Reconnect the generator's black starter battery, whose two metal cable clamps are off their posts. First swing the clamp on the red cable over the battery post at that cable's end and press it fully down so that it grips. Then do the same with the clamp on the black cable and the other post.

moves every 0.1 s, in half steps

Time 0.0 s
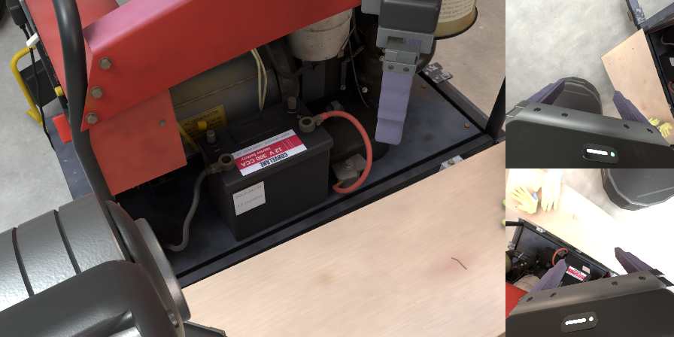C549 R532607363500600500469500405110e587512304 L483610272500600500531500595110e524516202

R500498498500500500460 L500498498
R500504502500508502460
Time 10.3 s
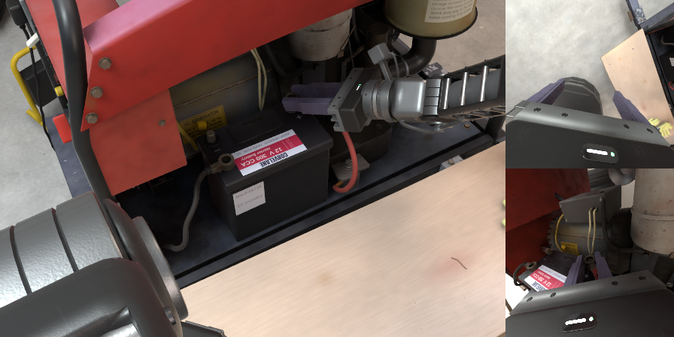C549 R504674437416533544546500589025e578594347 L483610272500600500531500595110e524516202

R502504496502502504500
R502504496502500504500
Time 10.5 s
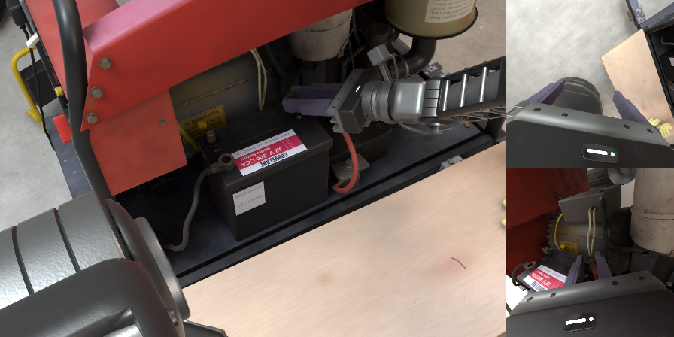C549 R504675437417533545547500588025e578595347 L483610272500600500531500595110e524516202

hold
hold
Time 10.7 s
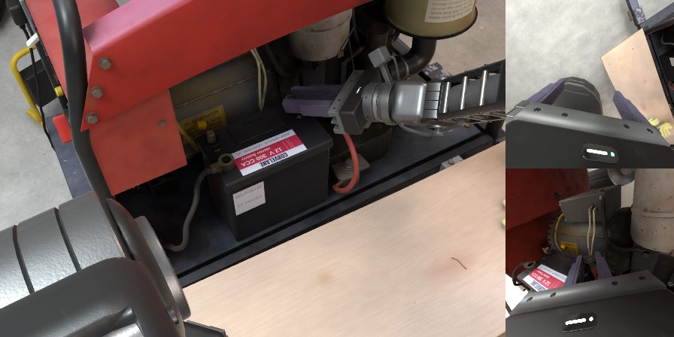C549 R504675437416532544547500588025e578596346 L483610272500600500531500595110e524516202

hold
R500496498
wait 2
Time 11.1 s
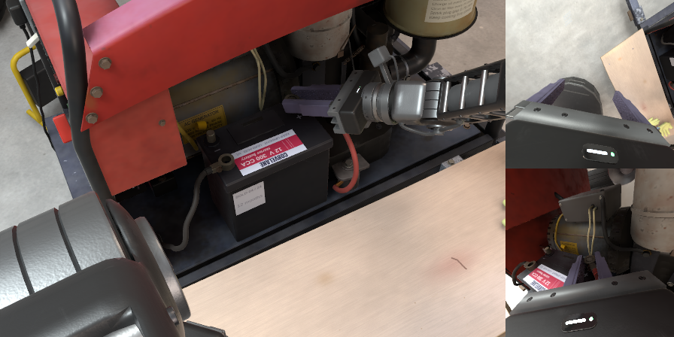C549 R504675437416533544547500588025e578596346 L483610272500600500531500595110e524516202

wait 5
R500496498500500500510
hold
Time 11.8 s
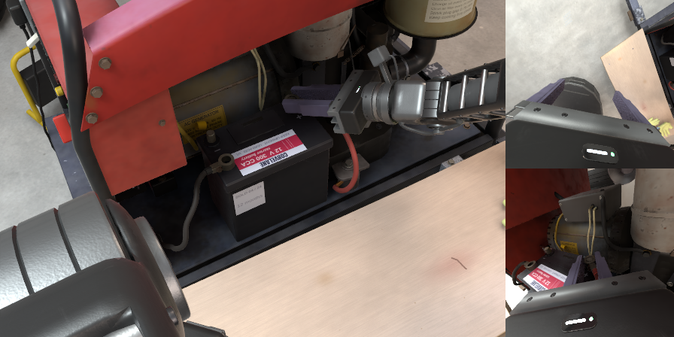C549 R504675437416533544546500589025e578595346 L483610272500600500531500595110e524516202

hold
hold
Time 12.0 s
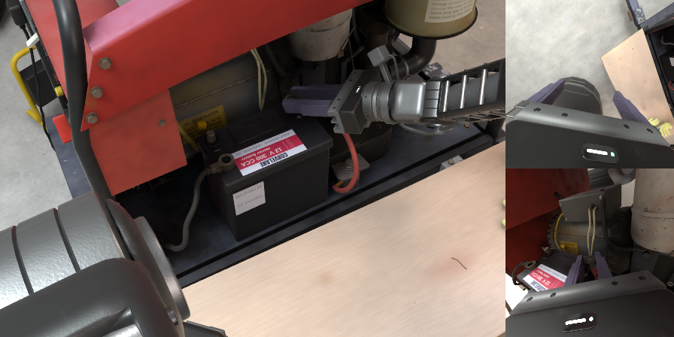C549 R504675437416533544546500589028e578595346 L483610272500600500531500595110e524516202

hold
hold
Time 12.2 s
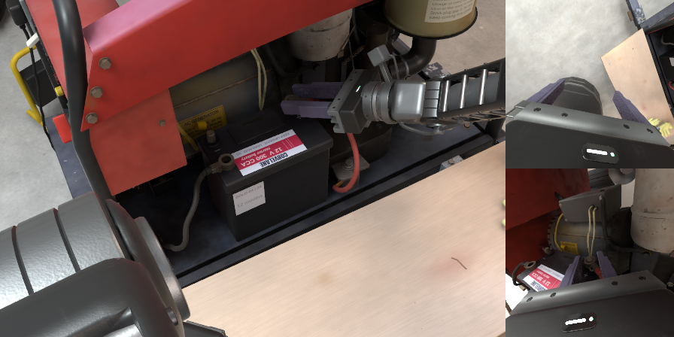C549 R504675437416533544547500589035e578595346 L483610272500600500531500595110e524516202

R500494498
R500478498496500496500
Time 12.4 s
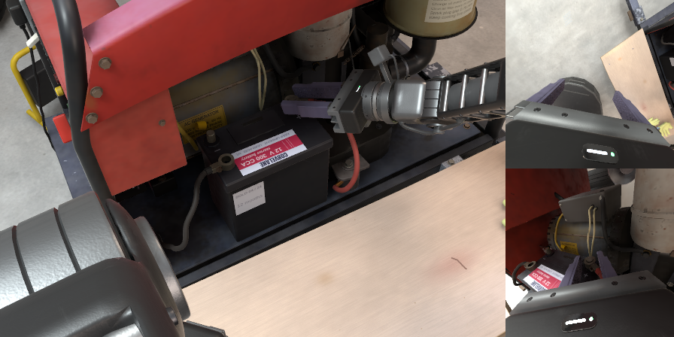C549 R504675437416533544547500588035e578595346 L483610272500600500531500595110e524516202

R502466496495500491500
R502474496
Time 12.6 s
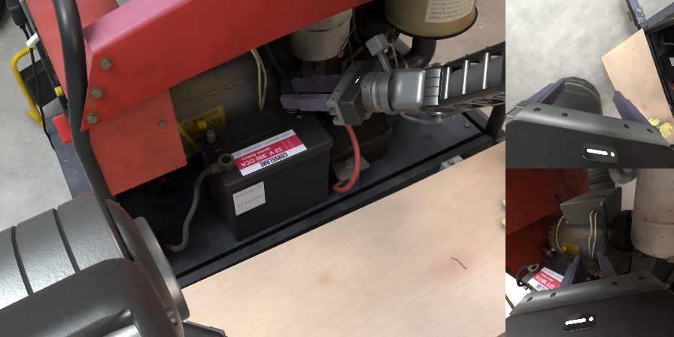C549 R504671437418537543547500588035e578589347 L483610272500600500531500595110e524516202

hold
hold
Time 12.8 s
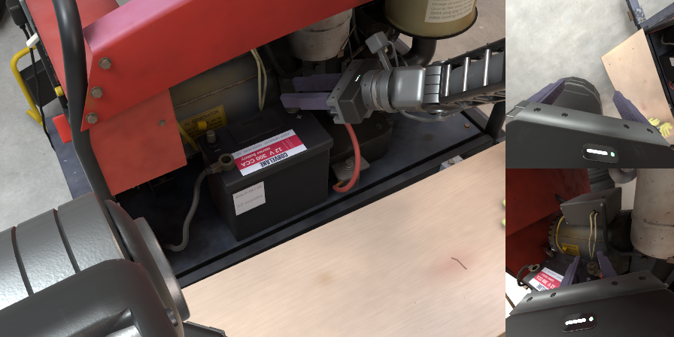C549 R504671437418537543547500588035e578588347 L483610272500600500531500595110e524516202

R500496500500500500484
hold
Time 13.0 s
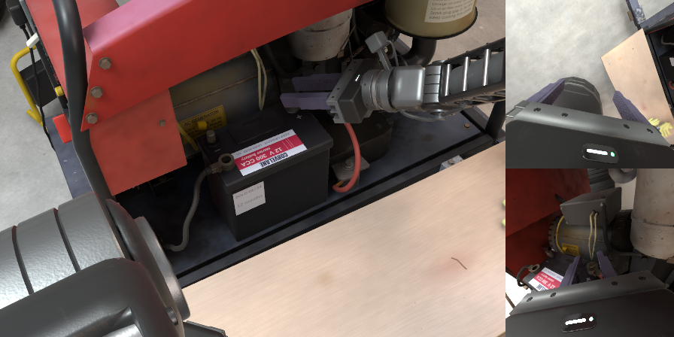C549 R504670437418537543547501588035e578588347 L483610272500600500531500595110e524516202

hold
hold
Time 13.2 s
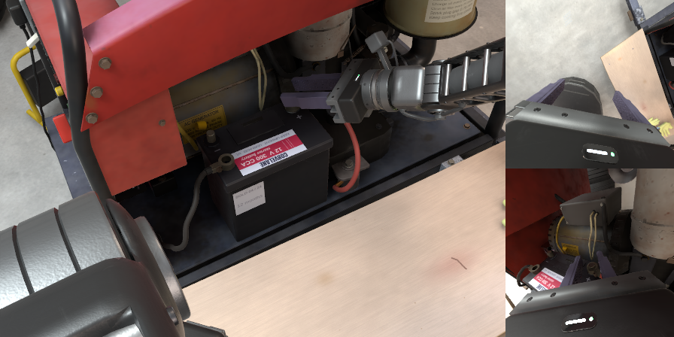C549 R504670437418537543547500588029e578588347 L483610272500600500531500595110e524516202

hold
hold
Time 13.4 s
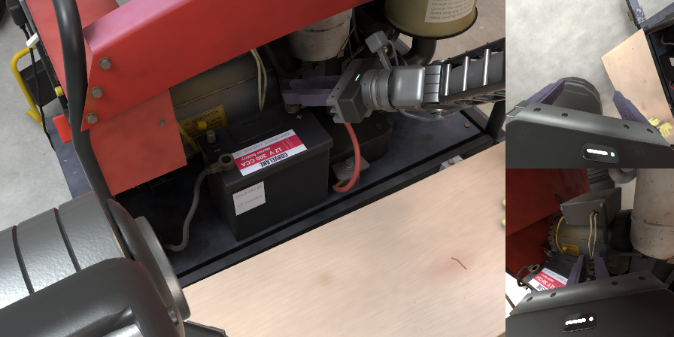C549 R504670437418537543547500588019e578588347 L483610272500600500531500595110e524516202

R502500498
R502512496
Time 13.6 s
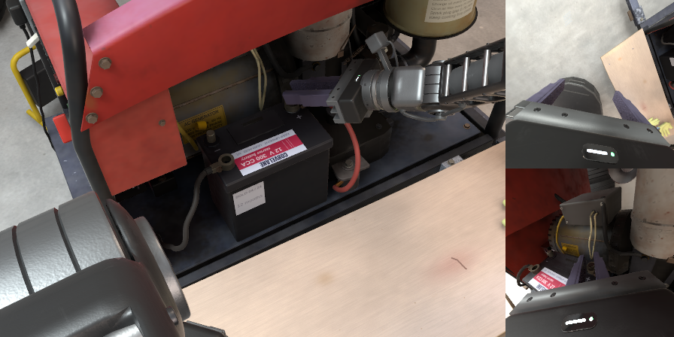C549 R504671437418537543547500588019e578588347 L483610272500600500531500595110e524516202

R502522496
R502524496
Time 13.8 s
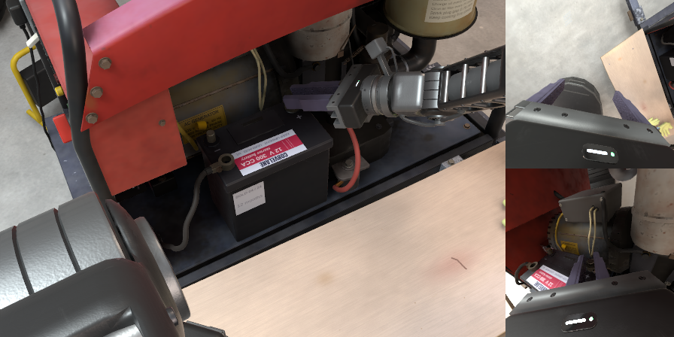C549 R504673437418537543547500589019e578591347 L483610272500600500531500595110e524516202

R505526494
R507536493
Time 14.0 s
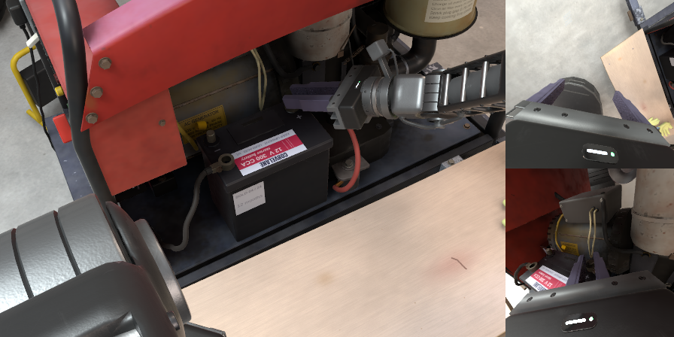C549 R504673437417535544547500589019e578593347 L483610272500600500531500595110e524516202

R507544491
R507548489
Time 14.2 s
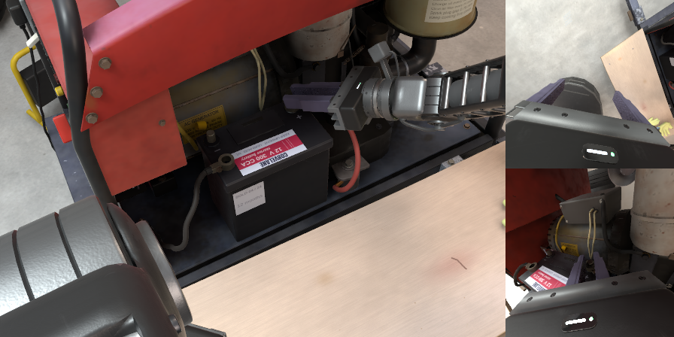C549 R504673437416533544546500589019e578595347 L483610271500600500531500595110e524516202

R507550487
R507552487
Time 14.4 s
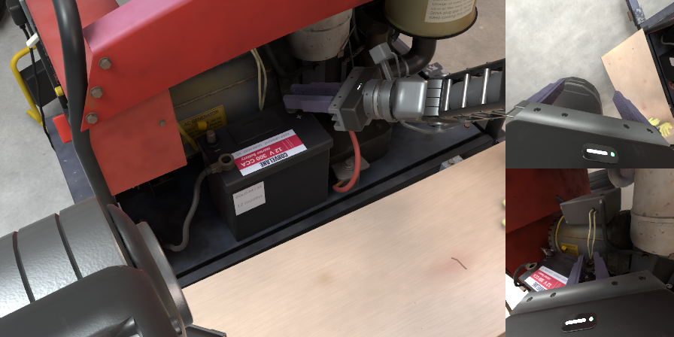C549 R504673437416532544547500589019e578596346 L483610271500600500531500595110e524516203

hold
hold
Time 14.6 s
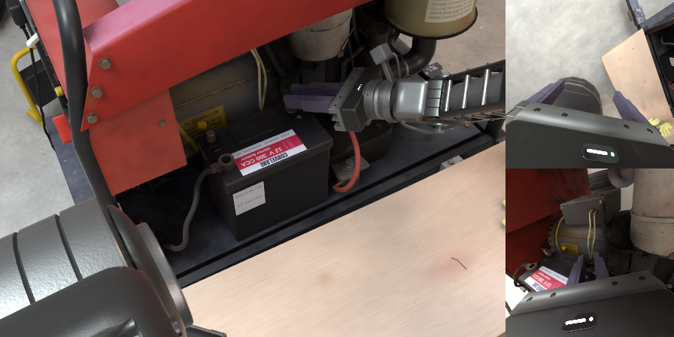C549 R504673437416531544547500588019e578596346 L483610271500600500531500595110e524516203

R505534490
R503516492
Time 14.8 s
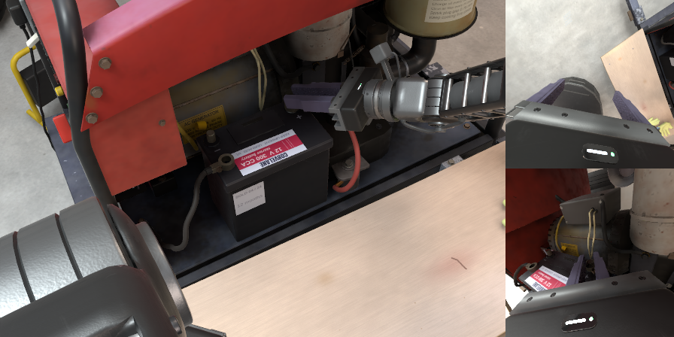C549 R504673437416533544547500588019e578595347 L483610272500600500531500595110e524516202

R501498494
R499480492497498492520
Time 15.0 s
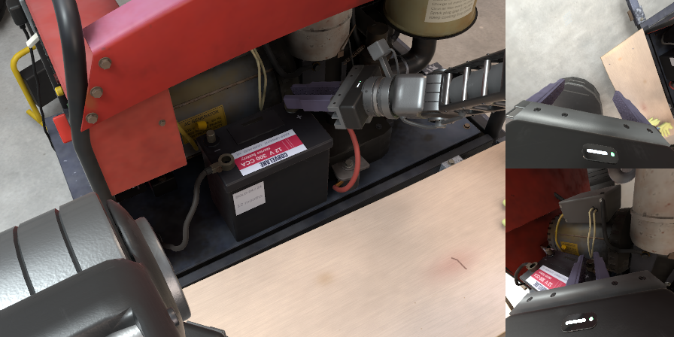C549 R504673437417535544547500588019e578592347 L483610272500600500531500595110e524517202

R492468473499492494500
R485464448498486496500
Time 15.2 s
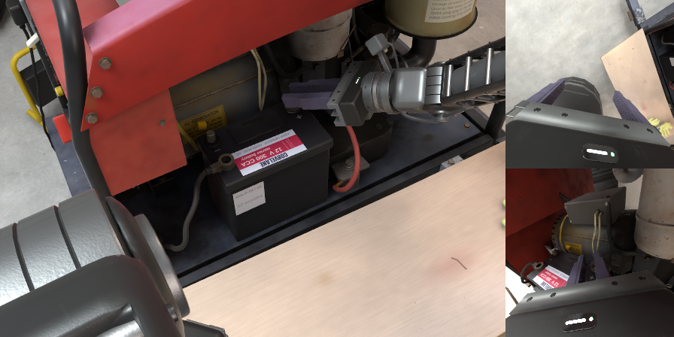C549 R503669433416538540543500590021e579586348 L483610272500600500531500595110e524517202

R474474433498482498500
R465484426498480498500
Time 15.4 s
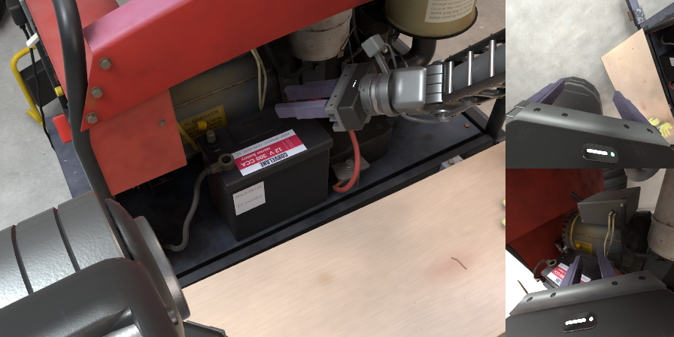C549 R501667427415538536539500592034e579580348 L483610272500600500531500595110e524516202

R457494426498480496500
R452498429500480496500
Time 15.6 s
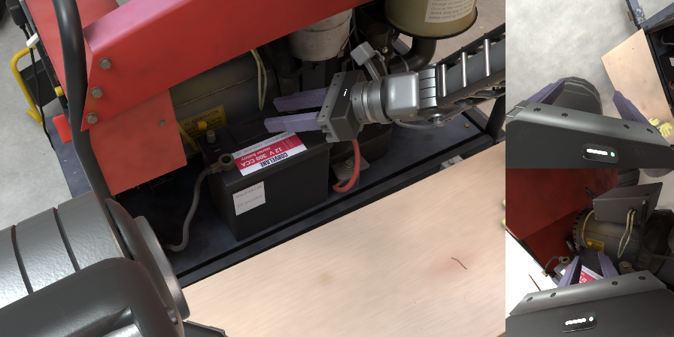C549 R495667417413540528530500595039e578576347 L483610272500600500531500595110e524516202

R450504435500480498500
R451506443498480498500
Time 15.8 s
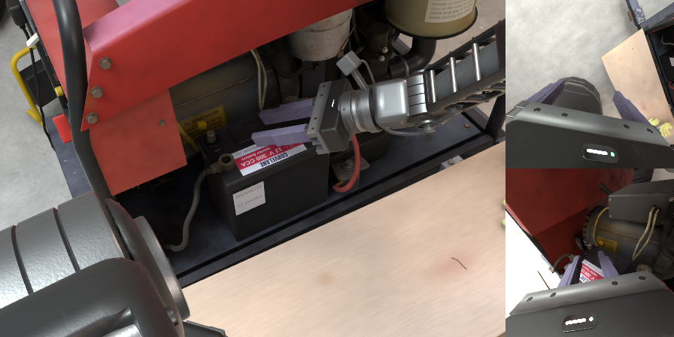C549 R491667412411540523525499597039e576575347 L483610272500600500531500595110e524516202

R456508456498484498500
R463508466500488498500
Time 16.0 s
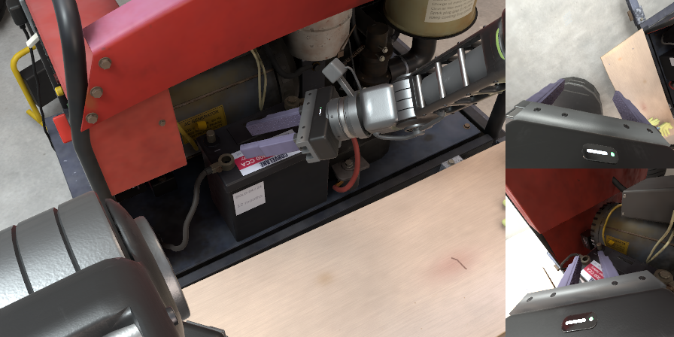C549 R485669406411542516518500598039e573576347 L483610272500600500531500595110e524516202

R472508477500490500500
R479504486500494500500
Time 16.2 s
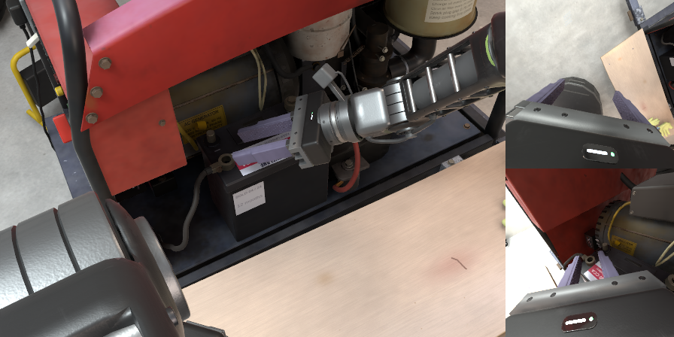C549 R482670405410542514515500599039e571578346 L483610272500600500531500595110e524516202

R491502491
hold
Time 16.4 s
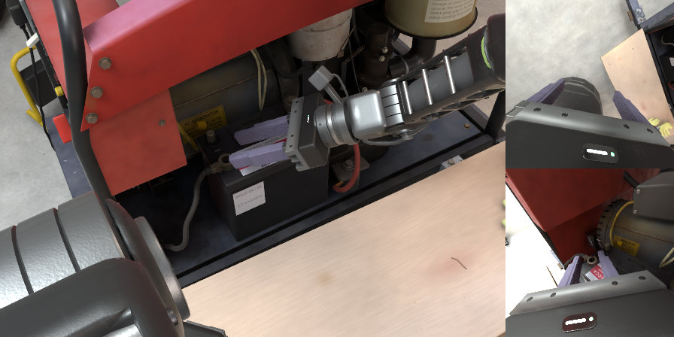C549 R481670404410542513514500599039e570578346 L483610272500600500531500595110e524516202

hold
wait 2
R490506503
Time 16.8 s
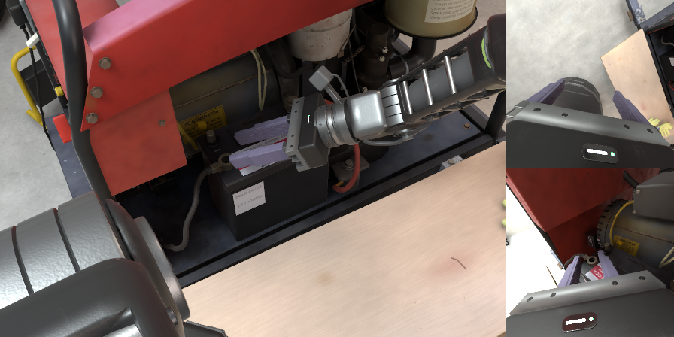C549 R481670404410542513514500599039e570578346 L483610272500600500531500595110e524516202

R480516504500498500500
R476524504
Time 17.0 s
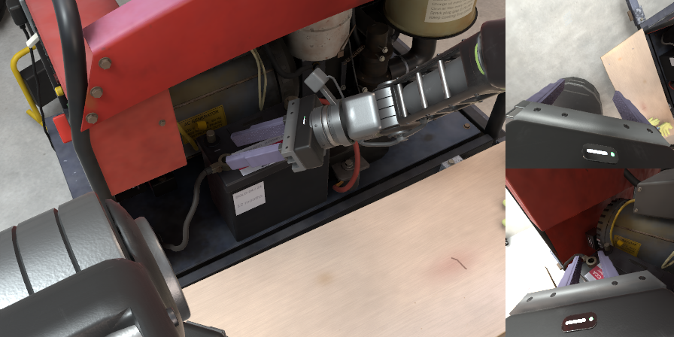C549 R479672404410542512513500599039e569581346 L483610272500600500531500595110e524516202

R480524502500500500496
R486518501
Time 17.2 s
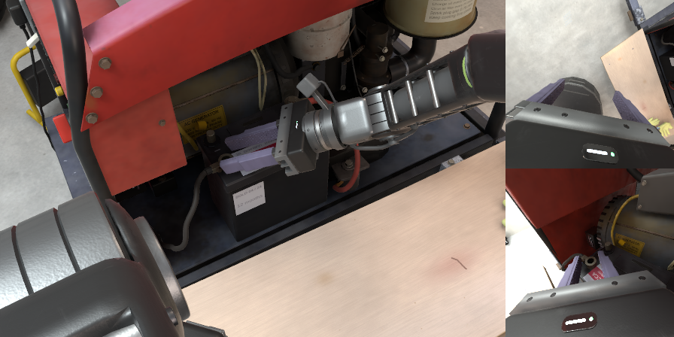C549 R476675405410542512513500599039e567585346 L483610272500600500531500595110e524516202

R492512501
hold
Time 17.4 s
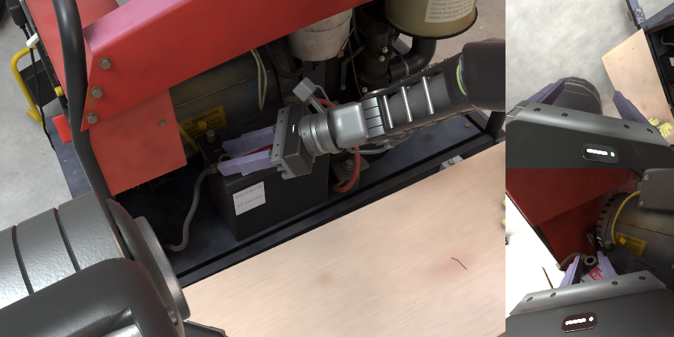C549 R475677405410542512513500599035e566588345 L483610272500600500531500595110e524516202

hold
R500498498500500500465
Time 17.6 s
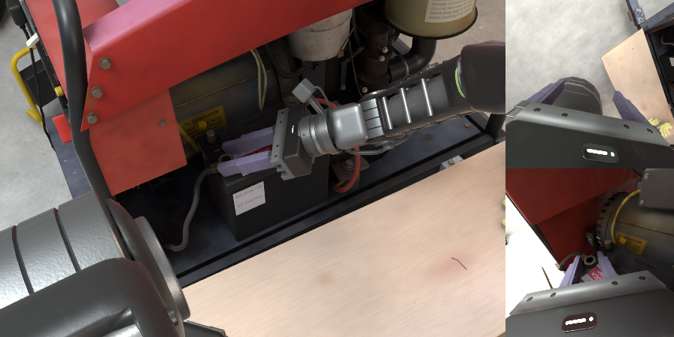C549 R475677405410542512513500599035e566588345 L483610272500600500531500595110e524516202

hold
hold
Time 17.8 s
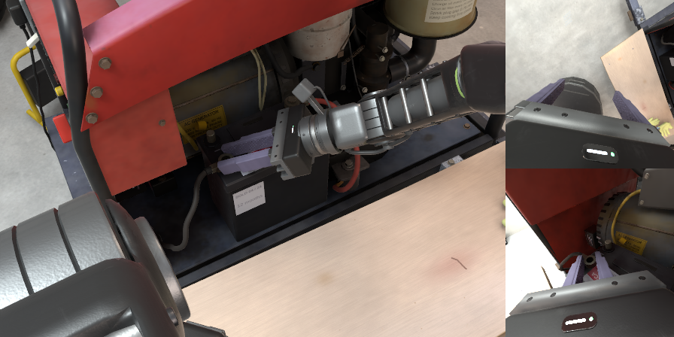C549 R475677405410542512513500599026e566588345 L483610272500600500531500595110e524516202

hold
R502496500
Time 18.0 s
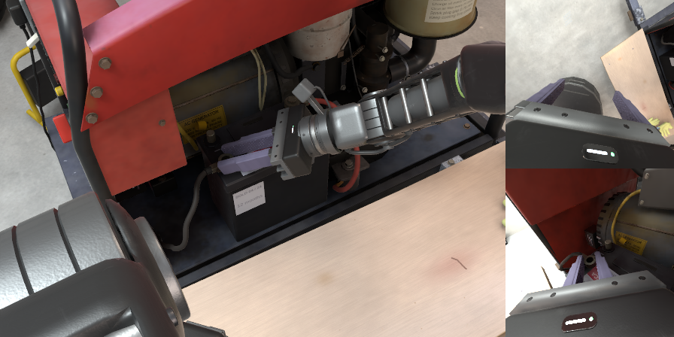C549 R475677405410542512513500599026e566588345 L483610272500600500531500595110e524516202

R505484509500506502500
R508474519502510504500
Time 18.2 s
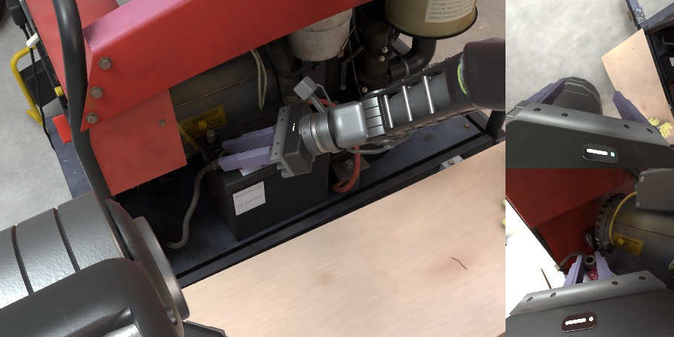C549 R476676406410541515516500599026e566587345 L483610272500600500531500595110e524516202

R513474529501512506500
R517482538501512508500
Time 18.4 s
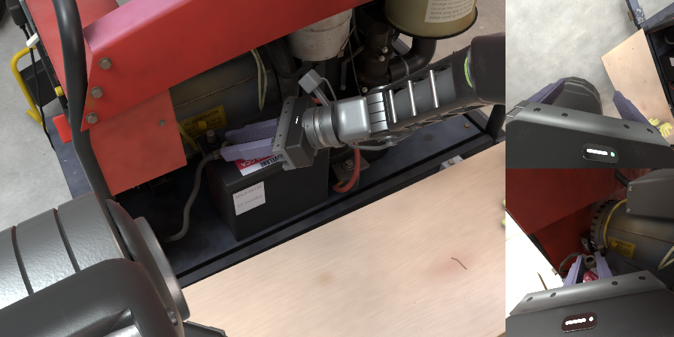C549 R477673410410539519520500598026e568586346 L483610272500600500531500595110e524516202

R515490534501510508500
R510494523501508506500
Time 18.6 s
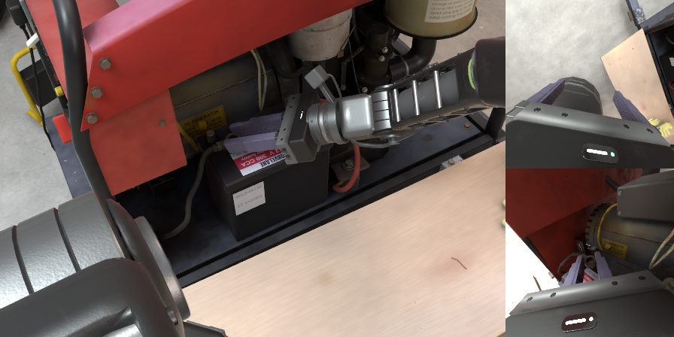C549 R479673414410537522524501597026e569588346 L483610272500600500531500595110e524516202

R507494513502506504500
hold
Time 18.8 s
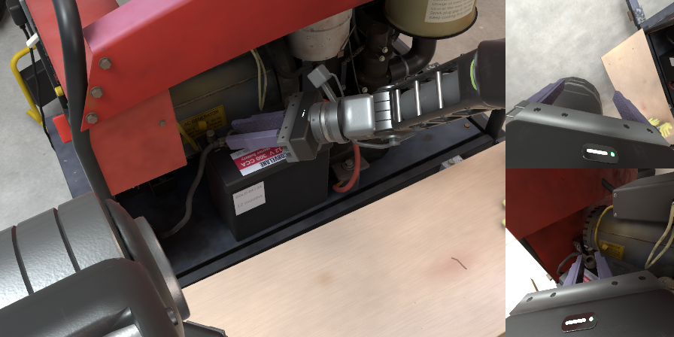C549 R479673415410536523525500597026e570588346 L483610272500600500531500595110e524516202

hold
hold
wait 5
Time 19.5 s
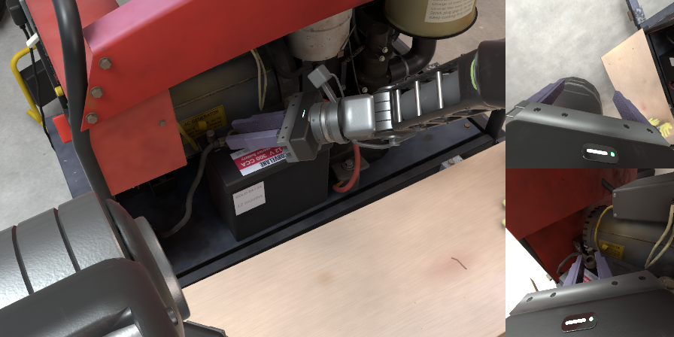C549 R479673415410536524525500597026e570588346 L483610272500600500531500595110e524516202

R490488503502500502500
R479482506501500506500
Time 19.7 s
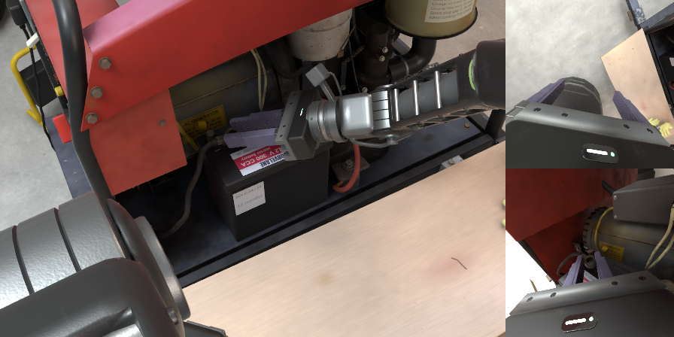C549 R477672415409535524525500597026e569589346 L483610272500600500531500595110e524516202

R475482508501500508500
R477486508503500508500
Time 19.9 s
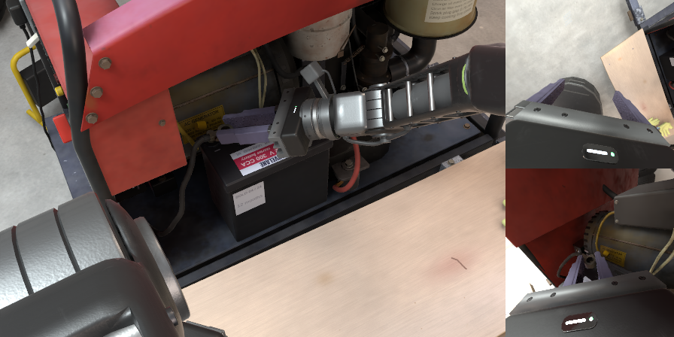C549 R475670416408532523525500597026e568591345 L483610272500600500531500595110e524516202

R479492506503500506500
R481496506501502506500
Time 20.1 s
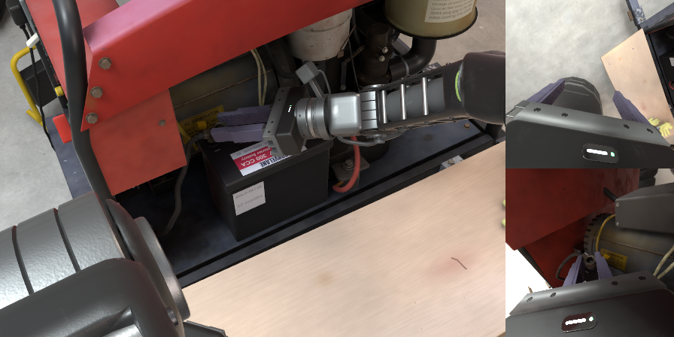C549 R472670417408530524525500597026e567593345 L483610272500600500531500595110e524516202

R484502504
R488506503
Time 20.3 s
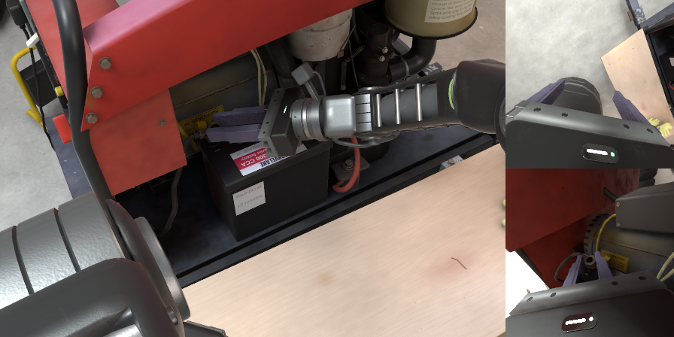C549 R470671417407529524525500597026e565596344 L483610272500600500531500595110e524516202

R492508501
R494508501
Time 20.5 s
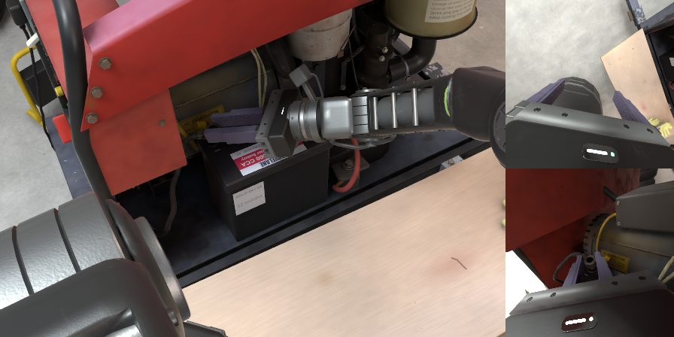C549 R470671418407529524525500597026e564599343 L483610272500600500531500595110e524516202

R494508499
R494510499
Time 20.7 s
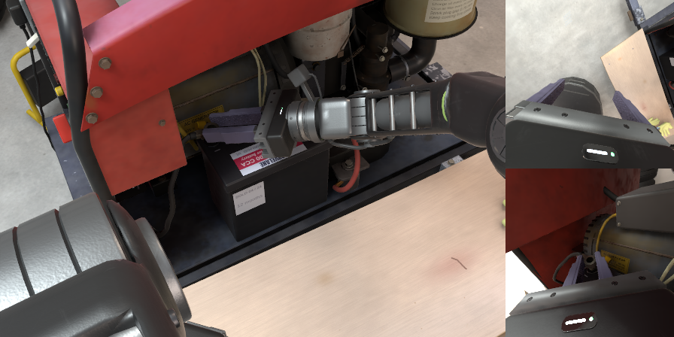C549 R469672418407528524525500597026e564601342 L483610272500600500531500595110e524516202

R494510499
R494510499498500496500
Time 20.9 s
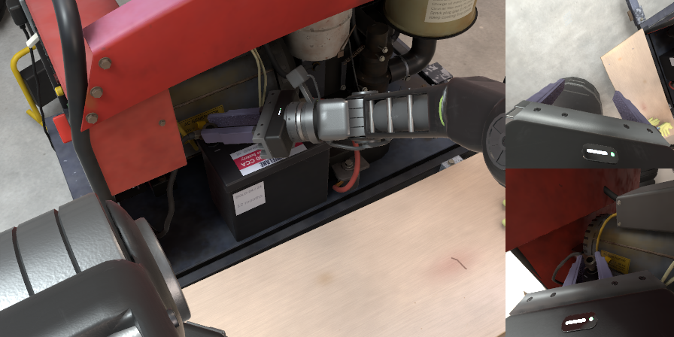C549 R468672418407528524525500597026e563602342 L483610272500600500531500595110e524516202

R496508498499500492500
R496510498497502488500
